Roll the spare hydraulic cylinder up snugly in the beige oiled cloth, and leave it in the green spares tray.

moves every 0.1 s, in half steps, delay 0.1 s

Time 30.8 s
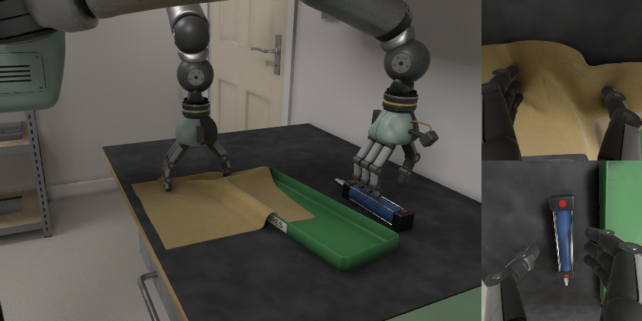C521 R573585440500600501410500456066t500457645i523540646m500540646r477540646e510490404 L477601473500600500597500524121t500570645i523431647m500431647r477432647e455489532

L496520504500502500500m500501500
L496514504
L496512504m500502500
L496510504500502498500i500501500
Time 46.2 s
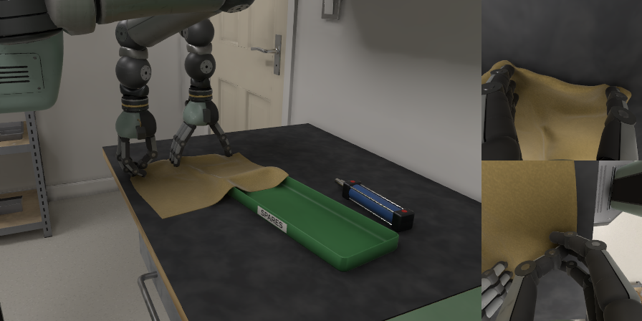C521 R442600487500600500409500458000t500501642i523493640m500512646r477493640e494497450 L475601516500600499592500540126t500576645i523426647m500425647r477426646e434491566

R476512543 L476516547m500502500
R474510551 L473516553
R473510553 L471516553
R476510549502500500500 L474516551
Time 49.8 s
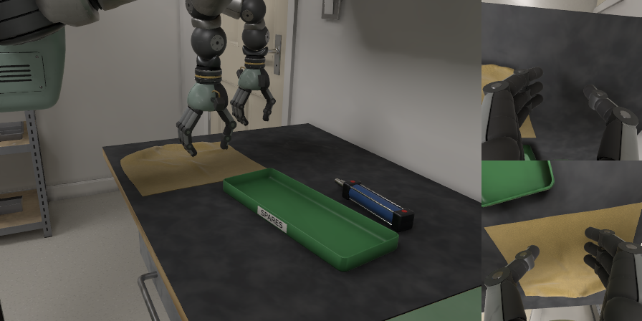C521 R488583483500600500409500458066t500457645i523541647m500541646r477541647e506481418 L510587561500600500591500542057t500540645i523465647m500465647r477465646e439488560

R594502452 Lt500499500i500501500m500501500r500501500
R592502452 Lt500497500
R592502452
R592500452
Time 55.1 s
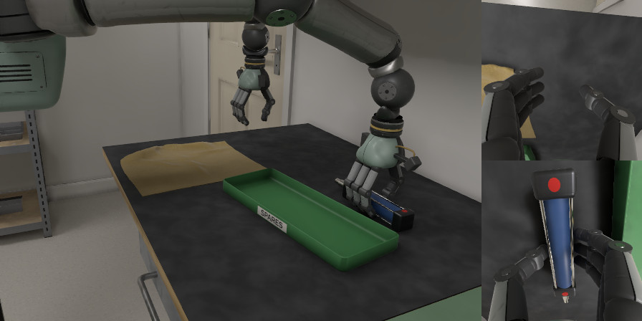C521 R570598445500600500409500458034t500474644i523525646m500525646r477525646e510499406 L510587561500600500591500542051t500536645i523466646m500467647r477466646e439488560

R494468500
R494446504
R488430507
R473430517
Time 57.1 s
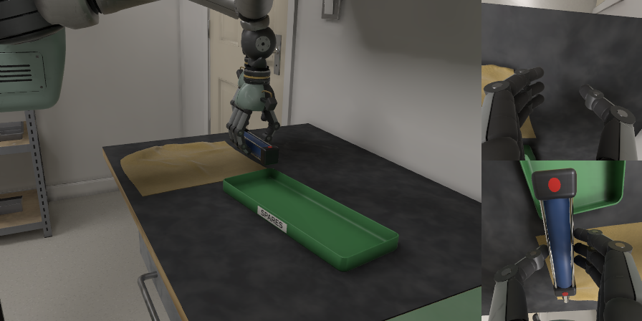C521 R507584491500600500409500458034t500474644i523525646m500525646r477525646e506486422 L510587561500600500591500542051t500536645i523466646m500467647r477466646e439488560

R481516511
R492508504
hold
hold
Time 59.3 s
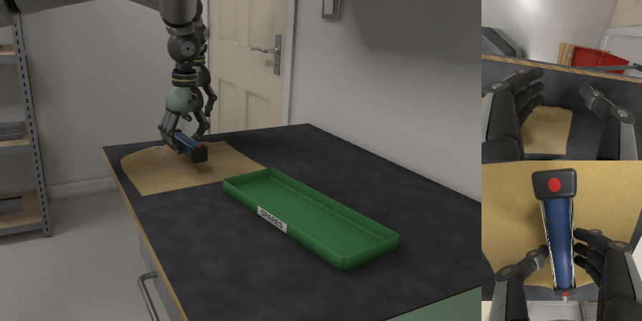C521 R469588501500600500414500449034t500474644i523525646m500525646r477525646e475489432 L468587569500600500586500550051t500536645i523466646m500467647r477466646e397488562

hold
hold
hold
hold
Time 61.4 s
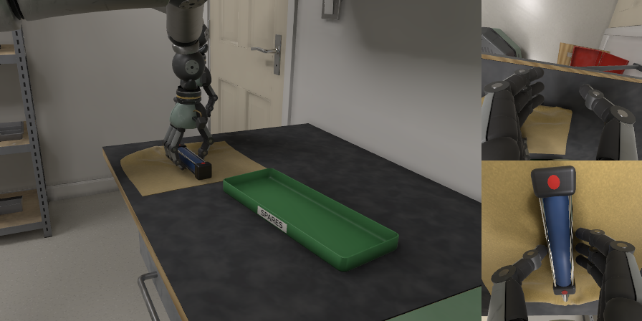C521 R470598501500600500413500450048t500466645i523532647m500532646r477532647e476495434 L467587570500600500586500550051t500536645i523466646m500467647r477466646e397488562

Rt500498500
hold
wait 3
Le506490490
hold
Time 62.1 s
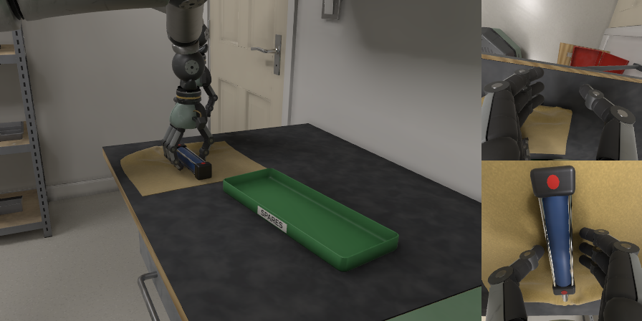C521 R470598501500600500413500450051t500464645i523533646m500533646r477533647e476495434 L467587570500600500586500550051t500536645i523466646m500467647r477466646e397487562

Le509490488
Re504524496
Re508540490
R500500498e506546492
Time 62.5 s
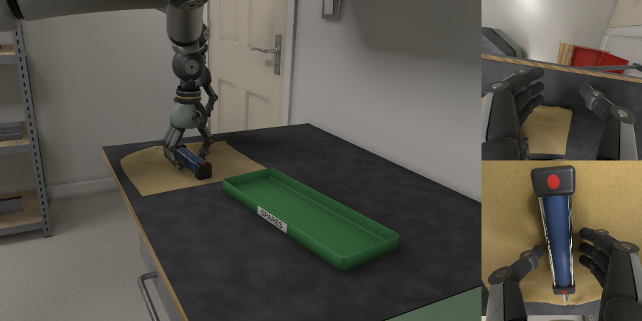C521 R470598501500600500413500450051t500464645i523533646m500533646r477533647e477499433 L467587570500600500586500550051t500536645i523466646m500467647r477466646e397485561

Re504544496
R500488498 L511500475500500502500
R502468498e500480500 L531502435498500504500e546528458
R520452497500500502500e496448504 L544504408496500506500e559534439
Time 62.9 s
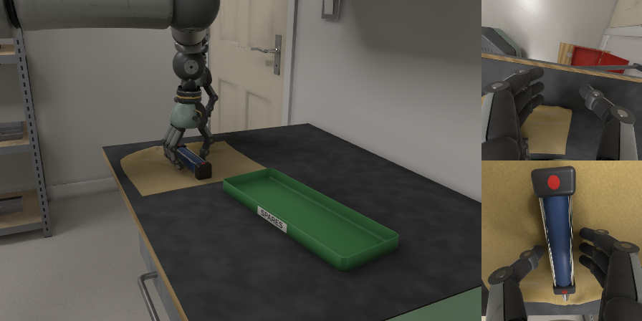C521 R471595502500600500413500450051t500464645i523533646m500533646r477533647e477502432 L471587563499600499586502550051t500536645i523466646m500467647r477466646e401487557

R542444496498500504500e492434508 L547504402496500508500
R568456499498500504500e485436517 L544506408498500508500
R592478500498500506500e483460527 L544512412496500506500
R608494499496500506500 L535522430496500506500
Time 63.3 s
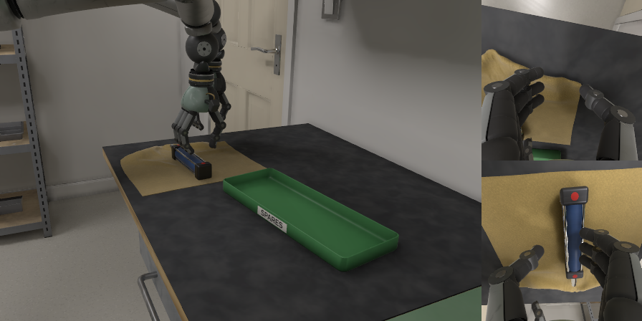C521 R482586501497600498413497450051t500464645i523534646m500533646r477533647e475489434 L480589545494600497586507550051t500536645i523466646m500467647r477466646e414493539

R608504499496500506500 L522534453496500508500
R590516500496498506500 L511528473
R562530501498500504500e467562564 L503510488
R536534502498500502500e467572562 Le500504494
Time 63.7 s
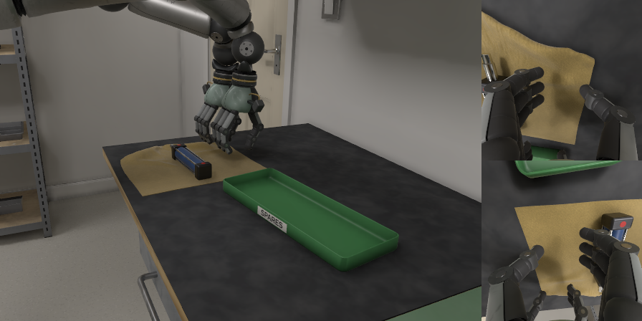C521 R504589501491599495414490450051t500464645i523534646m500533646r477533647e470496446 L485594536489599494586512550051t500536645i523466646m500467647r477466646e419501528

R516532499498500502500e465564554
R506520498e474544539
Re483524519
hold
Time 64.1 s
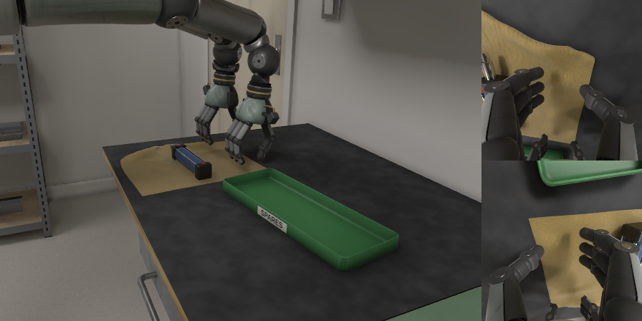C521 R508595502489599494414488450051t500464645i523534646m500533646r477533647e465505453 L485595536490599494586512550051t500536645i523466646m500467647r477466646e419500528

hold
hold
hold
L494498500
R492498494 L492496498
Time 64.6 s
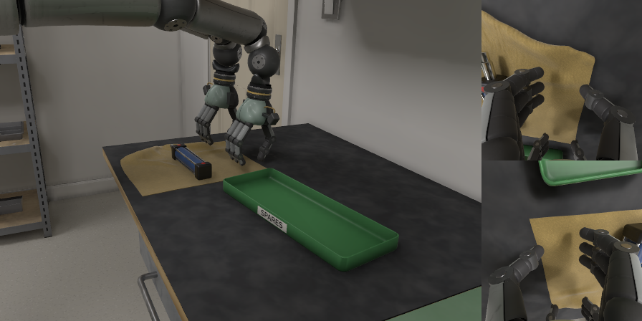C521 R508595502490599494414488450051t500464645i523534646m500533646r477533647e465505453 L485594536490599494586512550051t500536645i523466646m500467647r477466646e419500528

R490498494
hold
hold
hold
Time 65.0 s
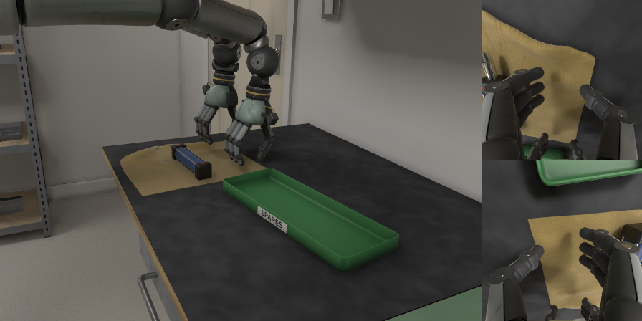C521 R507595501490599494414488450051t500464645i523534646m500533646r477533647e466505451 L485594536490599494586512550051t500536645i523466646m500467647r477466646e419499529

R494506496 L494510500
R490522494 L492528502
R488528493 L492536502
R492522494 L494526500
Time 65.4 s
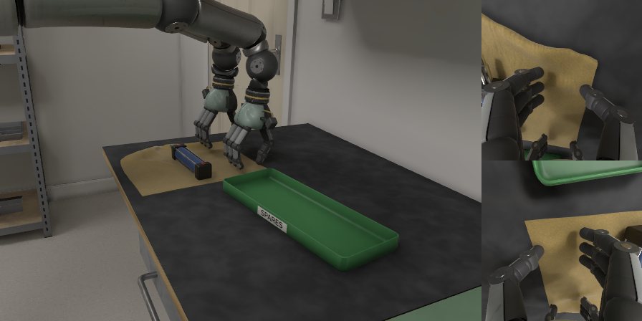C521 R507598501490599494414488450051t500465644i523534646m500533646r477533647e467506451 L484599536490599494586512550051t500536645i523466646m500467647r477466646e419503528

R492516494 L496514498
R492510496 L494512498
R492508496t500498501 Lt500502501
hold
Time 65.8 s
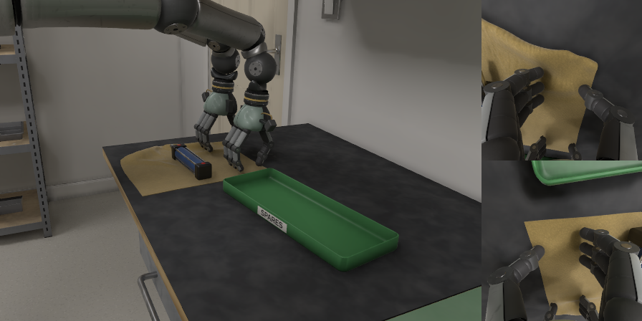C521 R507598501491599495414490450050t500466644i523534646m500533646r477533647e467507450 L485600537491599495586510550049t500533644i523466646m500467647r477466646e419503528

Lt500503501
Rt500497502 Lt500504501
Lt500505501
R488508491 L486508493t500505502
R481508487t500496502 L481508489t500506502
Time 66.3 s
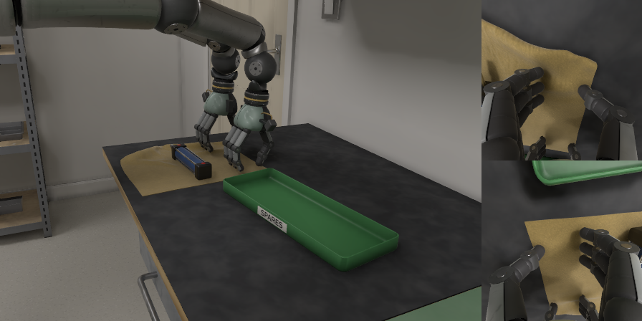C521 R507598501491599495414490450051t500465645i523534646m500533646r477533647e468506449 L485600536491599495586510550050t500535644i523466646m500467647r477466646e419503529

R475508485 L475508487
R473508483 L471508485
R471508483t500503500 L469508482
R469506482t500507499 L467508482t500495500
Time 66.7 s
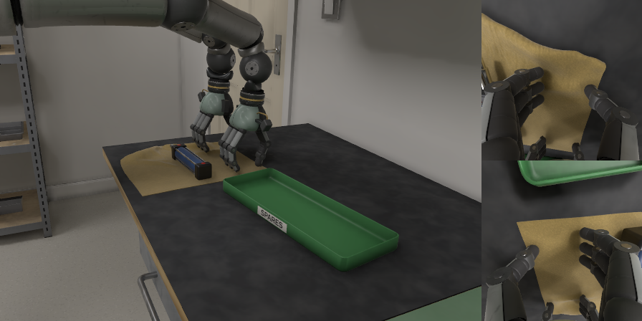C521 R504598499492600496414491450061t500455646i523534646m500533646r477533647e472504442 L481599535492600495586509551062t500546646i523466646m500467647r477466646e416499536

R469506480t500511499 L467506482t500490500
R471506483t500512499 L467506482t500487500
R473504483t500512499 L469506484t500485499
R473504483t500512499 L471506485t500485499
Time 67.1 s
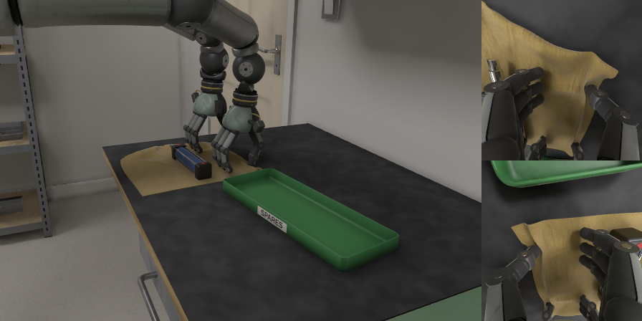C521 R499598497491600495414490450055t500461645i523534646m500533646r477533647e475503437 L477599532492600495586510550058t500542646i523466646m500467647r477466646e414497541

R479504487t500510499 L475506487t500486498
R486504491t500509499 Lt500488498
Lt500490499
Rt500505499
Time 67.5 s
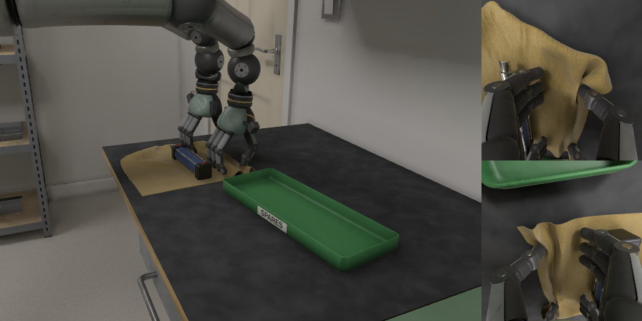C521 R497598495491599495414489450048t500467645i523534646m500533646r477533647e476503435 L474600531491599495586511550048t500532644i523466646m500467647r477466646e413497543

hold
Rt500502500 Lt500497500
Rt500504500 Lt500495500
R496502498502500496500t500502500i500496500m500496500r500496500 L494502498502500496500t500499500i500504500m500504500r500504500
R498502498507500486500i500499500m500499500r500499500e509490476 L496502500509500486500t500497500i500501500m500502500r500501500
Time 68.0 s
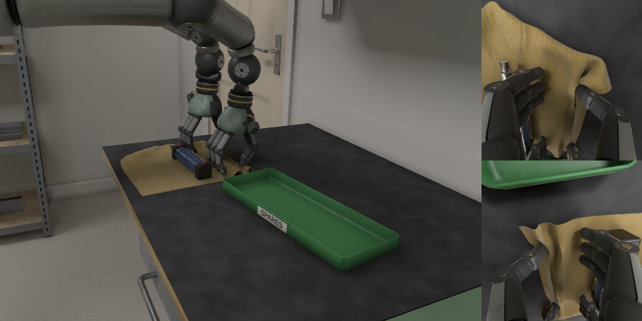C521 R497599495493600496414492450045t500470644i523532647m500532646r477532647e476503434 L474600531494600496586507550044t500530645i523468647m500468647r477468646e412496544

R498502500509500486500t500505500i500497500m500497500r500497500 L500502500509500484500t500494499i500503500m500503500r500503500
R500498500504500492500t500502501i500498500m500498500r500498500 L502498502t500498500i500502500m500502500r500502500
R502498502t500504501i500495500m500495500r500495500 L504498502t500497500i500505500m500505500r500505500
R504500504t500503500i500495500m500495500r500495500 L504498504i500505500m500505500r500505500
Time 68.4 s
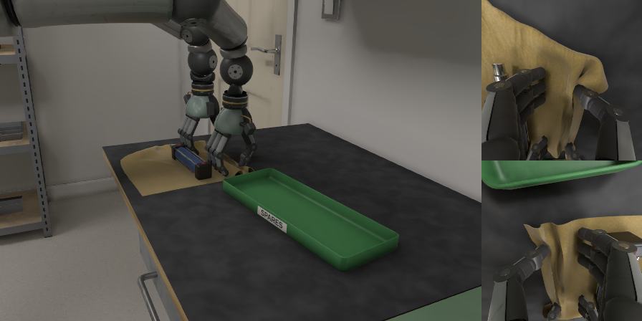C521 R498599496499600499414499450040t500472645i523530647m500530646r477530647e478502430 L475600531499600499586501551039t500527644i523470647m500471647r477470646e410496547

R504500502t500505500i500495500m500495500r500495500 L504498502t500496501i500505500m500505500r500505500
R504498502t500504500i500495500m500495500r500495500 L504498502i500505500m500505500r500505500
R502498502t500504500i500495500m500495500r500495500 L502498502t500496500i500505500m500505500r500505500
R502498502t500505500i500495500m500495500r500495500 L502498502t500495500i500505500m500506500r500505500
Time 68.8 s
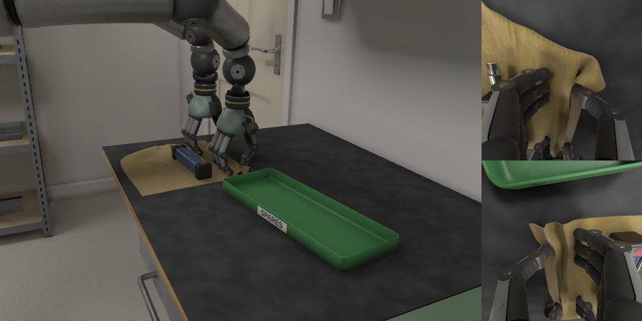C521 R499599496499600499414498450029t500477645i523524647m500524646r477524647e477502431 L477600532499600499586501551029t500523645i523476647m500476647r477476646e411496546

R504498502t500505500i500495500m500495500r500495500 L502500502t500495500i500505500m500505500r500505500
R504500502t500505500i500495500m500495500r500495500 L504500502t500495500i500505500m500505500r500505500
R502500502t500505500i500495500m500495500r500495500 L504498504t500495500i500505500m500505500r500505500
R502498502t500505500i500495500m500495500r500495500 L502498504t500495500i500505500m500505500r500505500
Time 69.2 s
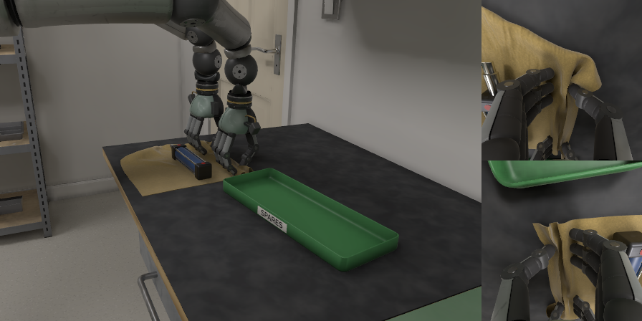C521 R500599497499600499414498450018t500483645i523518647m500518646r477518647e477502432 L478600533499600499586502550018t500518645i523482647m500482647r477482646e411496545

R504498502t500505500i500495500m500495500r500495500 L502500502t500495500i500505500m500505500r500505500
R504498502t500505500i500495500m500495500r500495500 L502500502t500495500i500505500m500505500r500505500
R502500502t500505500i500495500m500495500r500495500 L502498502t500495500i500505500m500505500r500505500
R502500502t500505500i500495500m500495500r500495500 L502498502t500495500i500505500m500506500r500505500
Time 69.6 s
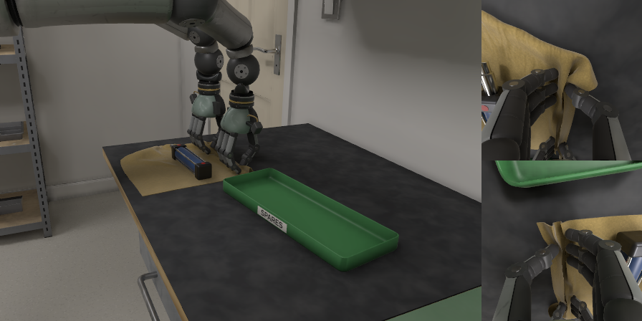C521 R501599498499600499414498450007t500488645i523513647m500512647r477512647e476502434 L479600533499600499586501551007t500513645i523488647m500488647r477487647e412497544

Rt500505500i500495500m500495500r500495500 Lt500495500i500505500m500506500r500505500
R500498500t500505500i500494500m500494500r500495500 Lt500495500i500505500m500506500r500505500
Rt500505500i500494500m500493499r500494500 Lt500495500i500505500m500506499r500505500
Rt500505500i500494500m500492499r500494500 Lt500494500i500505500m500508499r500505500
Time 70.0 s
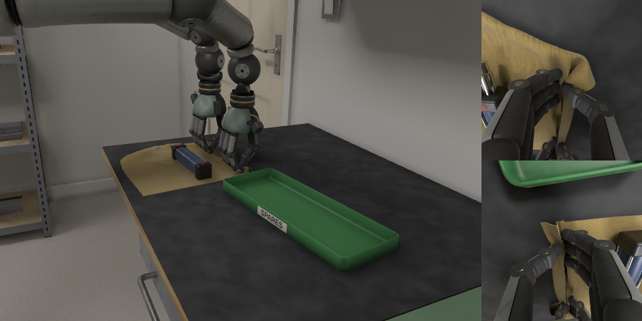C521 R502599498499600499414498450001t500493645i523507647m500511648r477507647e476502434 L479600533499600499586501550001t500510646i523493647m500491648r477493647e412497544

R494490498502500498500t500505500i500494500m500496499r500494500 L496490498t500498499i500506500m500504499r500505500
R488476493502500496500t500503499i500498499m500494498r500498499 L490476496502500496500i500506500m500504498r500506500
R486468491502500496500t500508496i500496498m500491496r500496498e507474480 L484466493504500494500t500492497i500502499m500507497r500502499
R484462491504500494500t500512494i500495497m500488495r500495497 L482462491502500494500t500488495i500502498m500509496r500503498
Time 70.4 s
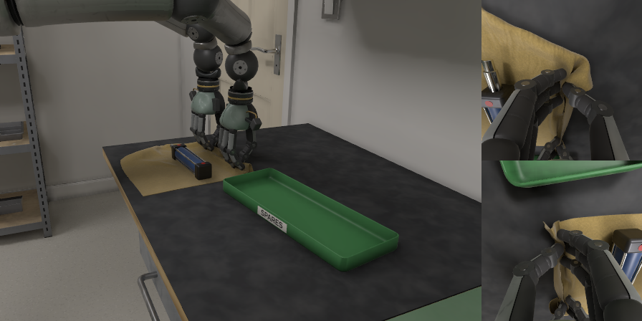C521 R500595497501600500414501450000t500494646i523502646m500511649r477502646e478499430 L478596533501600501586499550001t500510646i523498647m500492648r477497647e410493547

R482462491504500494500t500513494i500495498r500494498 L482462491502500494500t500484493i500503497m500511496r500504497
R485464489502500496500e503470482 L484464491502500494500
R488474491e498470494 L488474493502500496500
R494488496500502498500m500487495
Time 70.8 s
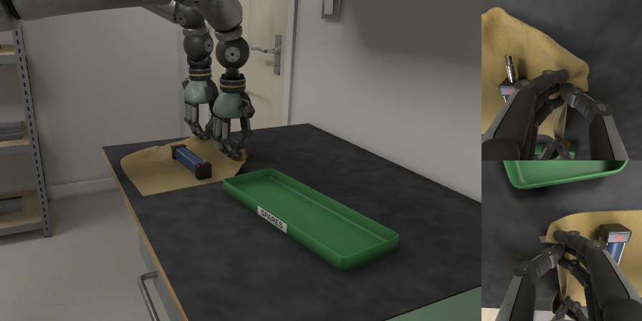C521 R497588495504600503414505450000t500495645i523497644m500512649r477499646e478492425 L475589531505600502586494550000t500508646i523501644m500490649r477498646e406488551

hold
R500500500500500500500
hold
hold
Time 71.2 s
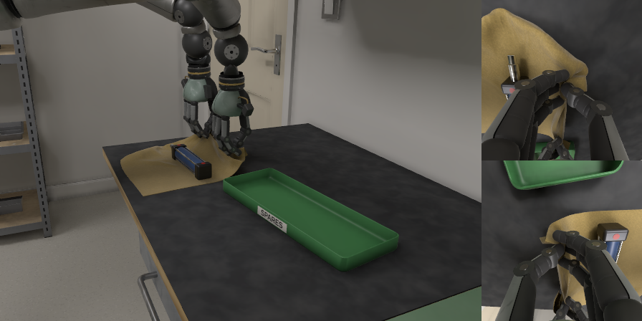C521 R497588496504600503414505450000t500495645i523497644m500512649r477500646e478492425 L475589531505600502586495550000t500508646i523501644m500490649r477498646e406488551

R494496498 L494496498
R486488493502500498500 L488490493502500498500
R477480487502500494500 L481482489502500496500
R463470478504500490500 L467472482504500492500
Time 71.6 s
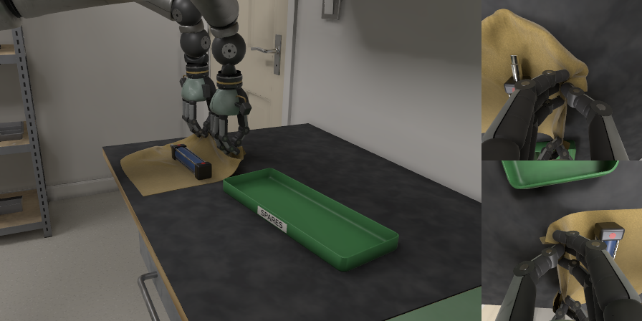C521 R494585494507600504414508450000t500495645i523497644m500512649r477499646e479490423 L473586529507600504586492550000t500508646i523501644m500490649r477499645e405486552

R451466472507500488500 L457468478506500490500
R446474467507500488500 L451472474506500490500
R444488465507500488500 L449482472507500488500
R446502465509500486500 L451496472507500488500e481486515
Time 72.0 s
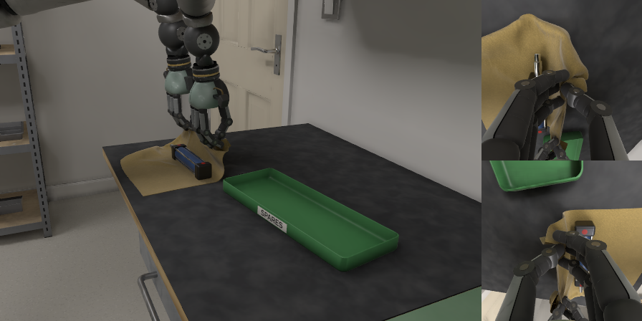C521 R483581487517598510415520451000t500495645i523497644m500512649r477499646e481487413 L462582523516598509585482549000t500508646i523501644m500490649r477499645e399482558

R446510467509502486500e503500478 L451504472507500488500
R451518472507502488500e502504490 L451512472507500488500
R457526474507500488500e502512498 L451516474507500488500
R465532478507500488500 L461522480504500490500
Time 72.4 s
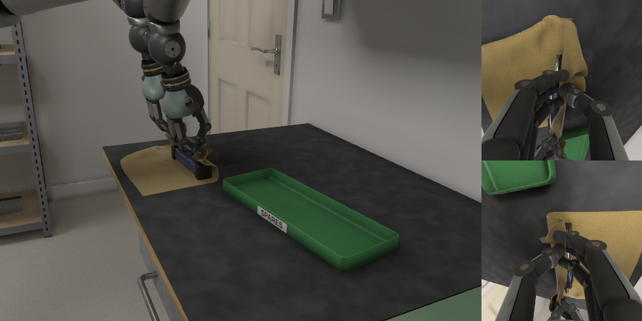C521 R473586481527595516418531452000t500495645i523497644m500512649r477499646e481488409 L453584518525596514583472548000t500508646i523501644m500490649r477499645e397480560

R471530483506500490500 L469526482504500490500
R479526487504500492500 L473528487506498492500
R482520491502500494500t500511494r500498498 L475528489506498492500
R486512491t500505496i500506501m500492496r500503499 L481524489504500492500
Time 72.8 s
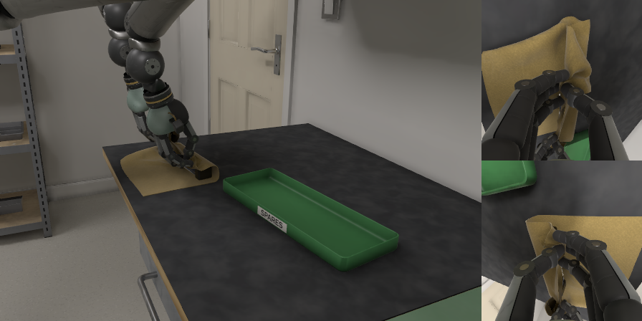C521 R469591479532593519420537453000t500495645i523497644m500512649r477499646e482492411 L448590515530594518581465547000t500508646i523501644m500490649r477499645e399484558

R486508491500500498500t500492499i500516502m500502498r500514501 L484518491t500487494
R486508491t500483500i500520502m500509498r500520501 L486512493502500498500t500494496i500495501m500507496r500497500
R486506493t500496501i500504502m500495499r500503502 L486508493t500506498i500485502m500497497r500488501
R484496493t500499501i500501501m500497500r500500501 L486508493t500515499i500480502m500490497r500483501
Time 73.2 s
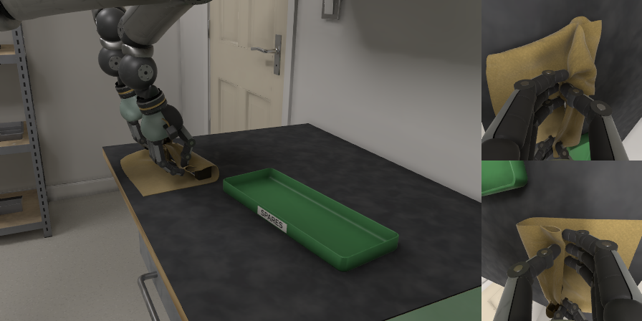C521 R467593478533593519420538453012t500486645i523513647m500515647r477514647e482493412 L445593514533593519580462546001t500508645i523496645m500489648r477495645e401486557

R484486491t500499500i500501500m500499500r500500501 L486506493t500503500i500497501m500504498r500497501
R484480491t500494500i500507500m500506500r500506500e496478504 L486496491t500501501i500500501m500502500r500500501
R486480493500500502500t500500499i500501500m500501500r500501500e496474500 L484486491t500501500i500499500m500501500r500499500
R500474502496500508500t500498500i500502500m500502500r500502499e496474492 L484480491t500506500i500493500m500494500r500493500
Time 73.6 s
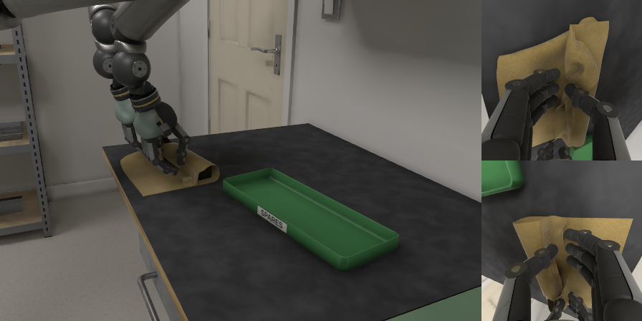C521 R464589476531593518419536453012t500485645i523514647m500514647r477514647e481489412 L442592512532593519580462546008t500514645i523488646m500488646r477488647e401486556

R514470509489500515500t500496500i500504500m500504500r500504500 L488480493t500501500i500498500m500498500r500498500
R521466513489500519500t500492500i500508500m500508500r500508500 L504472502496500508500t500503500i500497500m500497500r500497500
R519468513489500519500t500489500i500511500m500510500r500511500 L521464513491500518500t500505500i500495500m500495500r500495500
R512478509493500512500t500488500i500511500m500511500r500512500 L529460517489500519500t500509500i500492500m500491500r500491500
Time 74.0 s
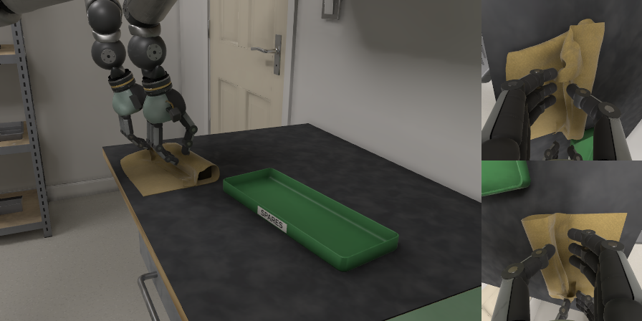C521 R468583478520597511416523451025t500478645i523521647m500521647r477521647e480484409 L444587513527595516582469548016t500517645i523484646m500484646r477484647e399482558

Rt500487500i500512500m500512500r500512500 L527462517489500517500t500511500i500489500m500489500r500489500
Rt500487500i500512500m500512500r500512500 L516476509491500512500t500512500i500489500m500488500r500489500
Rt500487500i500512500m500512500r500512500 L504490502t500512500i500488500m500488500r500488500
Ri500509500m500509500 Lt500513500i500488500m500488500r500488500
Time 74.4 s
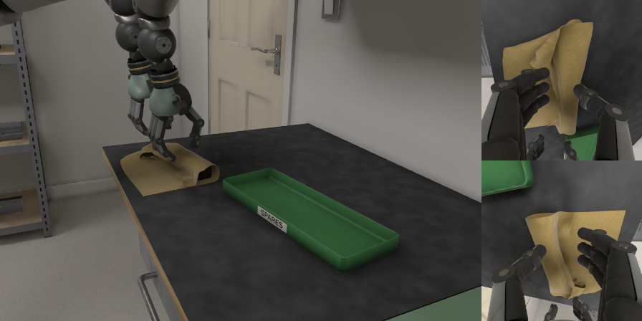C521 R468582479518598510415521451053t500464645i523535647m500535647r477535647e480484409 L447582515518598510585480549042t500530645i523471647m500471647r477471647e396480560

Lt500512500i500489500m500489500r500489500
hold
Lm500496500
R500500502 L498500500
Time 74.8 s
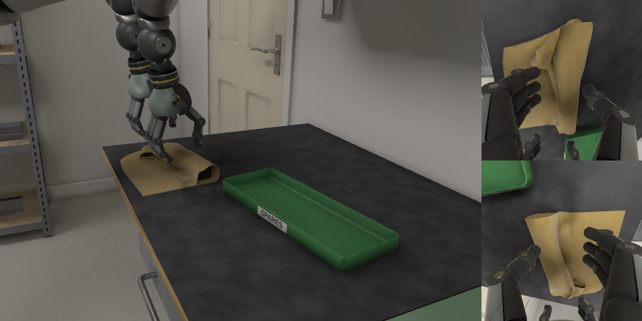C521 R468582478518598510415521451063t500459645i523540647m500540647r477539647e480484409 L447582515518598510585479549062t500541645i523461647m500461647r477461647e396480560

R500500504 L500500500
hold
hold
hold
R500500534496500508500 L491498516500500502500
